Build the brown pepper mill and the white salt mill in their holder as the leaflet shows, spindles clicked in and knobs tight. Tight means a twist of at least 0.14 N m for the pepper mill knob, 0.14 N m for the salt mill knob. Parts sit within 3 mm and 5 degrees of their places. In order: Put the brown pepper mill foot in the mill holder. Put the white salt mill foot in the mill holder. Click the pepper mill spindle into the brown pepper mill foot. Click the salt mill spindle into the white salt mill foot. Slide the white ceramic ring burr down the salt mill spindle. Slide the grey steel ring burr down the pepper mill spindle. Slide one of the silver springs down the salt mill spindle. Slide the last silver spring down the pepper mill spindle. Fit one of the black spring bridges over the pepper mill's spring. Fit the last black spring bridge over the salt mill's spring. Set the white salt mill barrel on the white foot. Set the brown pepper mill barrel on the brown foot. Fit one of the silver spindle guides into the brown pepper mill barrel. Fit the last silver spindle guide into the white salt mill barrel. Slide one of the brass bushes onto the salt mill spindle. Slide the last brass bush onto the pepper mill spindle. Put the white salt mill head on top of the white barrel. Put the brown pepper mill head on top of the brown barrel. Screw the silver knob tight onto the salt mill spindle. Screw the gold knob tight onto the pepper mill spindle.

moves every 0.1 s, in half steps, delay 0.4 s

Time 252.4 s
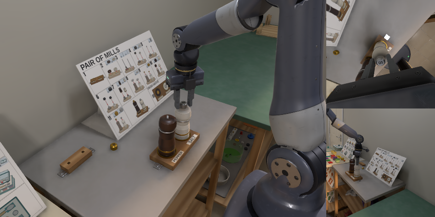C535 R517623433500600500594500535035e557515376

R501498499
hold
R501498499500504500500
R501498499500530500500
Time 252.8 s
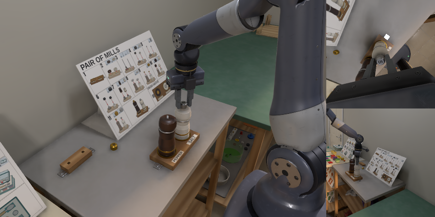C535 R517623432500600500594500535024e557515376

R501498499500558500500
R503498500500584500500
R503498500500600500500
R503498500501604499500
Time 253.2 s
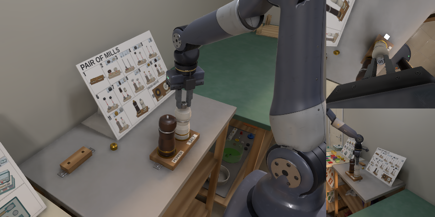C535 R517623432500600500596500526024e557515376

R503498500501606499500
R503498500500608500500
R503498500500608500500
R503498500500608500500
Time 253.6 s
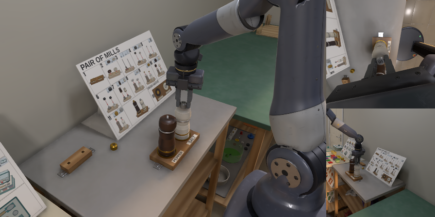C535 R517623432500600500591500459024e557515376

R504500498499608499500
R504500498499608499500
R504500498500608497500
R504500498500608497500
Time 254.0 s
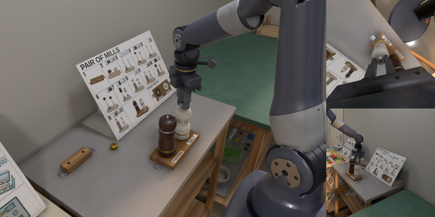C535 R517623432499600500533500406024e557515376

R504500498500606500500
R503500497500608500500
R503500497499606499500
R503500497499608499500
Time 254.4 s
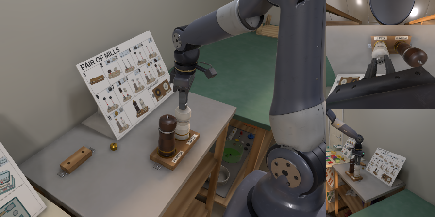C535 R517623432500600500455500411024e557515376

R503500497499608499500
R503500497500608500500
R503500497500608500500
R503500497499610499500
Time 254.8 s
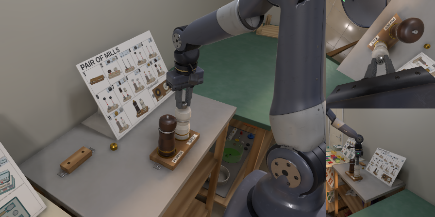C535 R517623432500600500404500470024e557515376

R503500497499606499500
R503500497500608500500
R503500497500608500500
R501500499499608499500
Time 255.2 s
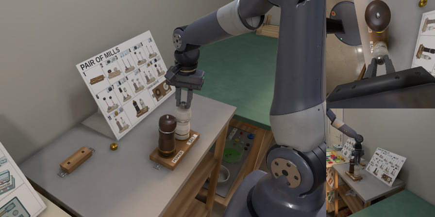C535 R517623432500600500413499549024e557515376

R501500499499608499500
R501500499500608500500
R501500499500606500500
R501500499500592500500
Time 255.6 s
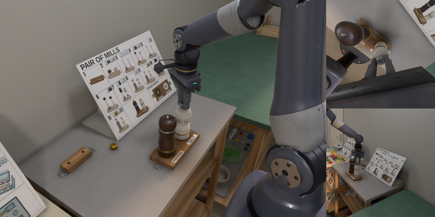C535 R517623432500600500475500597024e557515376

R501500499500572500500
R501500499500542500500
hold
hold
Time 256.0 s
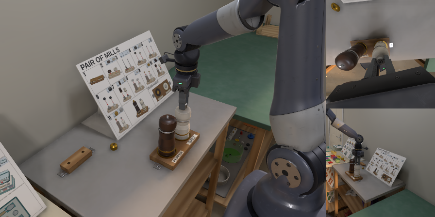C535 R517623432500600500549500587024e557515376

hold
R501500499500500500511
hold
hold
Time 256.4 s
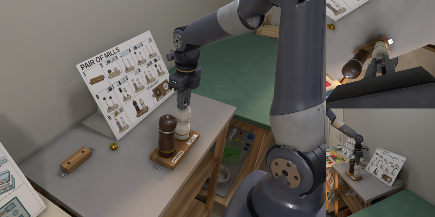C535 R517623432499600500564500577024e557515376

hold
R500498500500484500500
R500498500500456500500
R501500501500428500500
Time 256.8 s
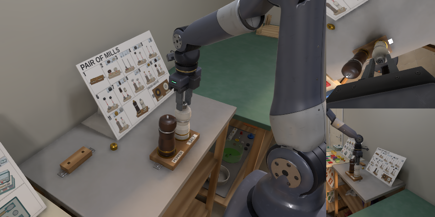C535 R517623432500600500564500577035e557515376

R501500501500408500500
R501498499500398500500
R501498499500394500500
R501500499500392500500
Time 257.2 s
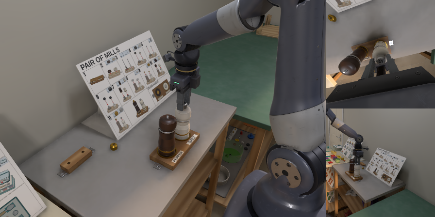C535 R517623432500600500538500593035e557515376

R500500500499392501500
R500500500499394501500
R501500501500394500500
R503500500500392500500
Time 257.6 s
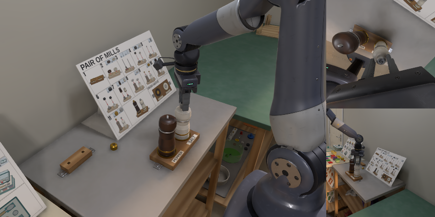C535 R517623432500600501461499592035e557515376

R501498499500392500500
R500498500500394500500
R500500500500392500500
R501500499500394500500
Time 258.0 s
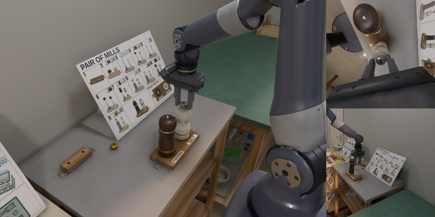C535 R517623432500600500411500545035e557515376

R501500499500392500500
R500498500499392501500
R500500500499392501500
R503500500500394500500
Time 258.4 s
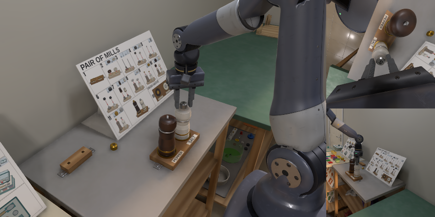C535 R517623432500600500409500458035e557515376

R503500500500392500500
R500498500500394500500
R500498500500394500500
R501500499500392500500
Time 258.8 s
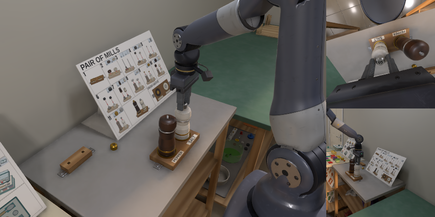C535 R517623432500600500468500405035e557515376

R501500499500394500500
R500500500501394501500
R500498500500392503500
R503498500500392500500
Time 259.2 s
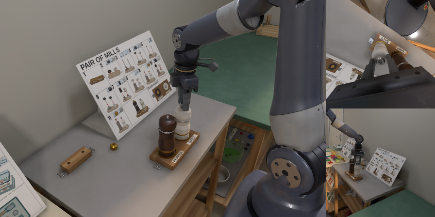C535 R517623432500600500537500407035e557515376

R503500500500392500500
R500500500500400500500
R500500500500418500500
R500498500500444500500
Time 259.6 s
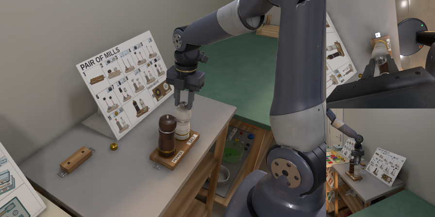C535 R517623432500600500596500471035e557515376

R501498499500472500500
hold
hold
R500500500500502500465
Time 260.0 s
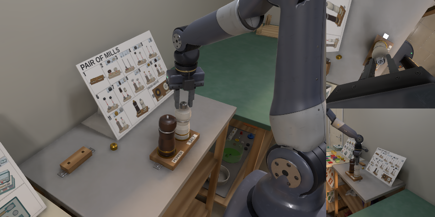C535 R517623432500600500595500532035e557515376

hold
hold
hold
hold
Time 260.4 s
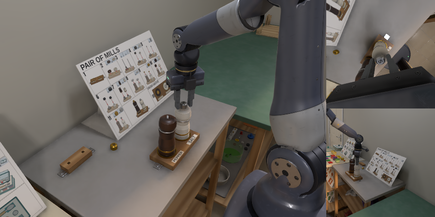C535 R517623432500600500594500535031e557515376

hold
R503500500500516500500
R503500500500542500500
R501500501500570500500
R503500500500592500500
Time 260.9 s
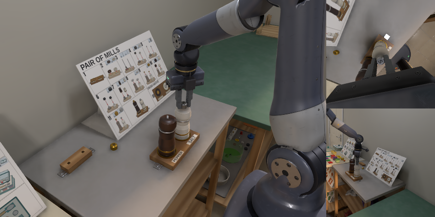C535 R517623432500600500594500535023e557515376

R503500500500604500500
R503500500500608500500
R503500500500608500500
R503500500501608499500
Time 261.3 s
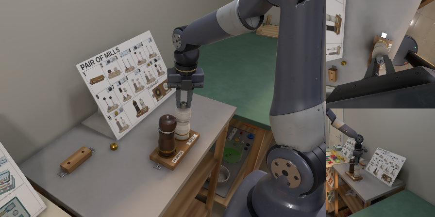C535 R517623432500600500599500488023e557515376

R503500500501606499500
R504500498500608500500
R504500498500608500500
R504500498499608499500
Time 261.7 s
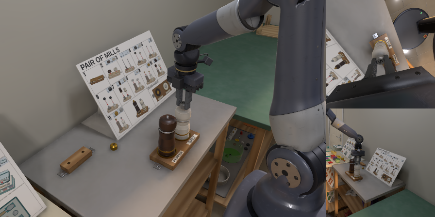C535 R517623432499600500560501420023e557515376

R504500498499608499500
R504500498499608499500
R504500498499608499500
R504500496499608499500
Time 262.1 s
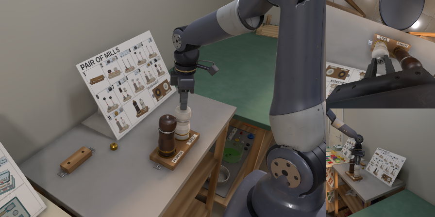C535 R517623432499600500483500401023e557515376

R504500496499606499500
R504500496499608499500
R503500497499606499500
R503500497499606499500
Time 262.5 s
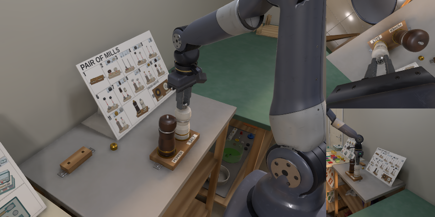C535 R517623432499600500417500444023e557515376

R503500497499606499500
R503500497500608500500
R501500496500608500500
R501500496499608499500
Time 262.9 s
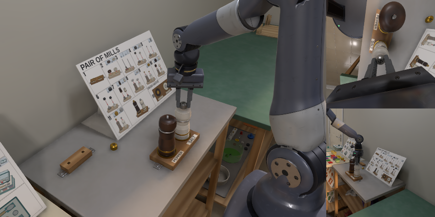C535 R517623433500600500401499511023e557515376

R501500496499610499500
R500500497500606500500
R500500497500606500500
R501500499499608499500
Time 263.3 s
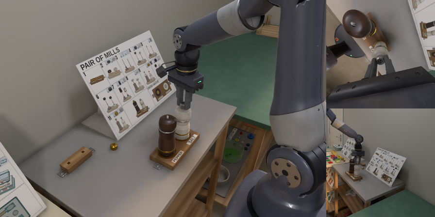C535 R517623432499600501439499579023e557515376

R501500499499600499500
R501500499500584500500
R501500499500558500500
R500500500500526500500
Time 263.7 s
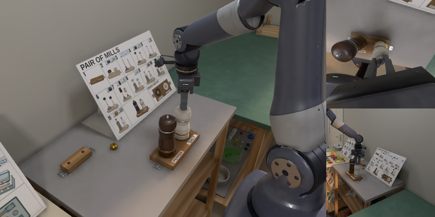C535 R517623432500600501515499599023e557515376

hold
R500500500500500500500
hold
R501500499500500500512
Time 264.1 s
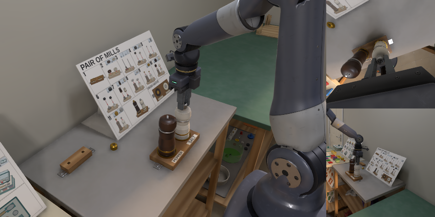C535 R517623432500600500564500577023e557515376

hold
hold
hold
R500500500500484500500
R500500500500456500500
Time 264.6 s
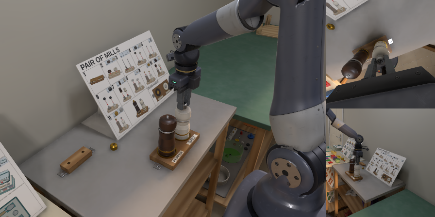C535 R517623432500600500564500577033e557515376

R500500500500428500500
R501498501499408501500
R503498500499398501500
R501500499500392500500
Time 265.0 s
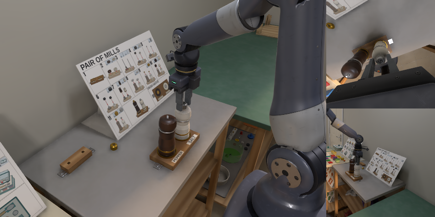C535 R517623432500600500560500580035e557515376

R501500499501394501500
R500500500499394501500
R501498501500394500500
R500500500500394500500
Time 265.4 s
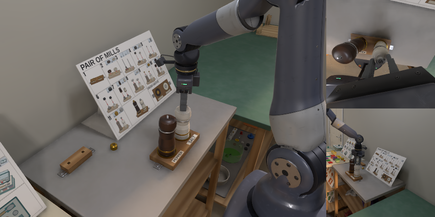C535 R517623432500600500490500600035e557515376

R501500499500394500500
R501500499500392500500
R501498499499392501500
R500498500499394501500
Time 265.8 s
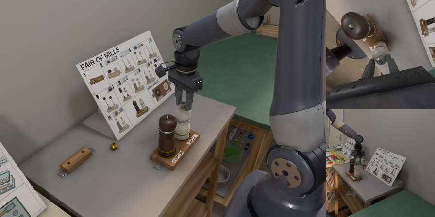C535 R517623432500600500422500562035e557515376

R501500501500392500500
R501500501500392500500
R501500499500392500500
R501498499500392500500
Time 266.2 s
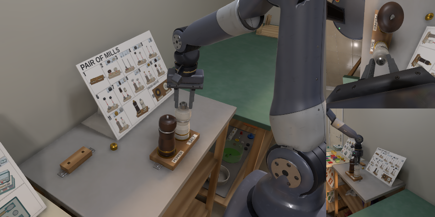C535 R517623432500600500401500487035e557515376

R501498499500394500500
R500500500500394500500
R500500500500392500500
R500500500500392500500
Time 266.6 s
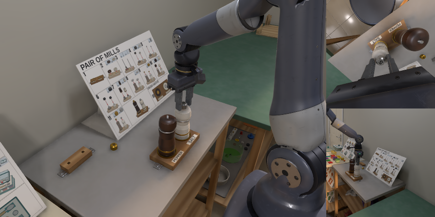C535 R517623432500600500433500425035e557515376

R503498500499392501500
R503498500499392501500
R500500500501394501500
R500500500501392501500
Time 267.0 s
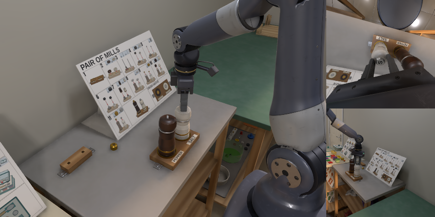C535 R517623432500600500517500401035e557515376

R501500499500392500500
R501498499500392500500
R500498500500400500500
R500500500500416500500
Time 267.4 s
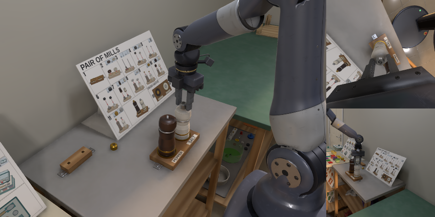C535 R517623432500600500583501444035e557515376

R500500500500442500500
R503500500500474500500
hold
hold
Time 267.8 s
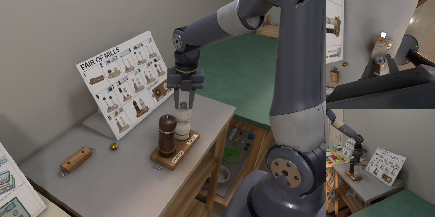C535 R517623432500600500599500517035e557515376

R500498500500500500465
hold
hold
hold
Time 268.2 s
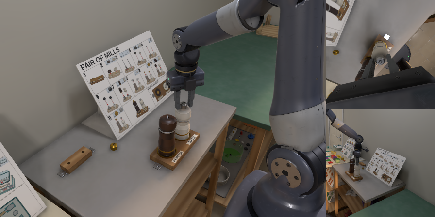C535 R517623432500600500594500535035e557515376

hold
hold
R501500499500516500500
R501500499500544500500
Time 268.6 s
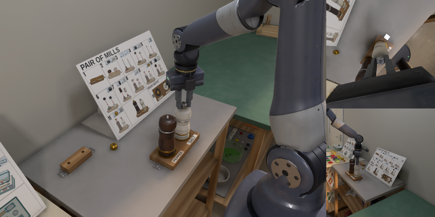C535 R517623432500600500594500535024e557515376

R501500499500572500500
R503500500500592500500
R503500500500604500500
R503500500500608500500
R503500500500608500500
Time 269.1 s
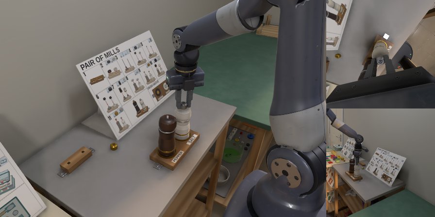C535 R517623432500600500599500513024e557515376

R503500500500608500500
R503500500501608499500
R503500500501606499500
R504500498500608500500
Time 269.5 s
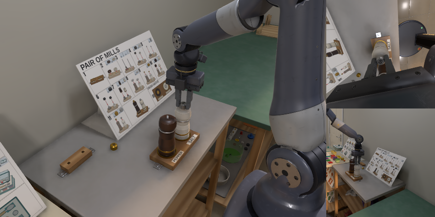C535 R517623432500600500581500441024e557515376

R504500498500608500500
R504500498499608499500
R504500498499608499500
R503500497499608499500
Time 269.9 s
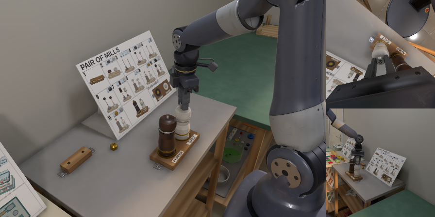C535 R517623432500600500524500403024e557515376

R503500497499606499500
R503500497499606499500
R503500497500608500500
R503500497500608500500
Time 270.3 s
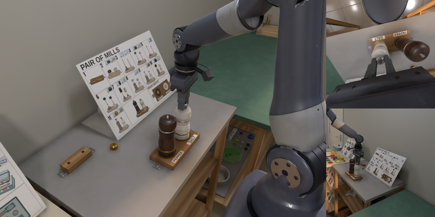C535 R517623432499600500437500422024e557515376

R503500497499608499500
R503500497499606499500
R503500497499608499500
R503502497499608499500
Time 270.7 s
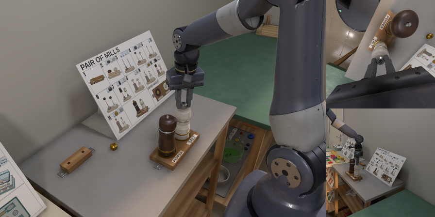C535 R517623432499600501400499491024e557515376

R503502497499608499500
R503502497500608500500
R501502499500608500500
R501502499499608499500
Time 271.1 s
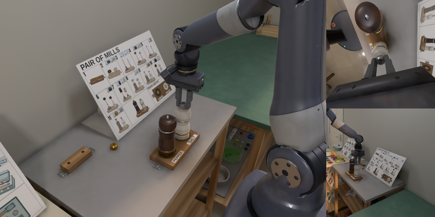C535 R517623432499600500424499565024e557515376

R501502499499608499500
R501502499499600499500
R501502499500584500500
R501500499500556500500
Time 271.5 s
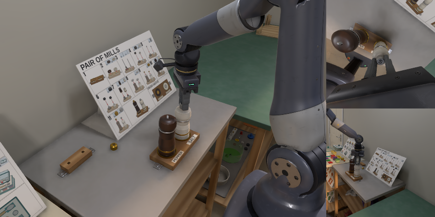C535 R517623432499600500495500600024e557515376

R501500499500526500500
hold
hold
R501500499499500499511
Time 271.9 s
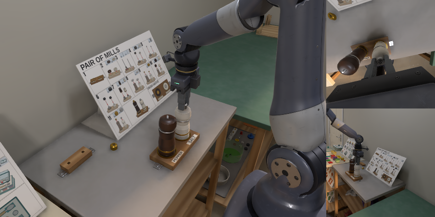C535 R517623432499600500559500581024e557515376

hold
R500500500
hold
R500500500501494501500
